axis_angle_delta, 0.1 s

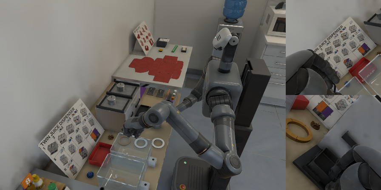R 510 17 29, 17 -3 -99, 98 9 16, 0, tips 17 39 124, 24 56 125, 6 54 126, -13 42 57. L 450 429 376, 8 -1 -100, -98 18 -9, 17, tips 17 -30 123, 25 -64 124, 6 -63 125, -13 -40 66. Base. Camera 247 1094 1115, 19 -79 -59, -97 -24 1

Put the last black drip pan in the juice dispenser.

right position: 0.0 0.0 0.0; rotation: -0.93 0.14 -0.33 0.1; gripper: 0.3; thumb: 0.0 -0.1 -0.1; index: 0.0 0.2 0.0; middle: 0.0 0.2 0.0; ring: 0.0 -0.1 0.0
left position: 0.0 0.0 0.0; thumb: 0.0 0.0 0.0; index: 0.0 -0.1 0.0; middle: 0.0 0.1 0.0; ring: 0.0 0.0 0.0
